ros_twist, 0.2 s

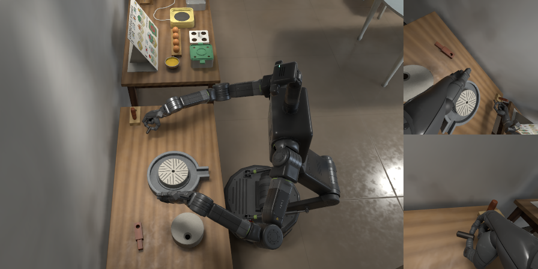R 710 -61 81, 17 37 -91, 91 -42 0, 2, tips 18 34 106, 19 57 108, 7 44 65, -10 42 57, -22 42 52. L 521 346 291, 31 -93 -20, -57 -35 75, 29, tips 55 -104 74, 27 -143 97, 4 -153 102, -18 -145 98, -40 -123 85. Base. Camera 376 996 1549, 3 -58 -81, -100 -8 2

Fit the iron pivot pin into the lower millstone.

right_twist: {linear: {x: -0.036, y: 0.059, z: 0.103}, angular: {x: -0.54, y: 0.17, z: 0.76}}
right_gripper: {position: 0.000}
right_thumb: {thumb_x: -0.005, thumb_y: 0.002, thumb_z: -0.002}
right_index: {index_x: -0.004, index_y: 0.005, index_z: 0.005}
right_middle: {middle_x: 0.000, middle_y: 0.000, middle_z: 0.000}
right_ring: {ring_x: 0.001, ring_y: 0.003, ring_z: 0.005}
right_little: {little_x: 0.000, little_y: -0.001, little_z: 0.005}
left_twist: {linear: {x: 0.000, y: 0.000, z: 0.000}, angular: {x: 0.00, y: 0.00, z: 0.00}}
left_gripper: {position: 0.029}
left_thumb: {thumb_x: 0.000, thumb_y: 0.000, thumb_z: 0.000}
left_index: {index_x: 0.000, index_y: 0.000, index_z: 0.000}
left_middle: {middle_x: 0.000, middle_y: 0.000, middle_z: 0.000}
left_ring: {ring_x: 0.000, ring_y: 0.000, ring_z: 0.000}
left_little: {little_x: 0.000, little_y: 0.000, little_z: 0.000}
cmd_vel: {linear: {x: 0.000, y: 0.000}, angular: {z: 0.00}}
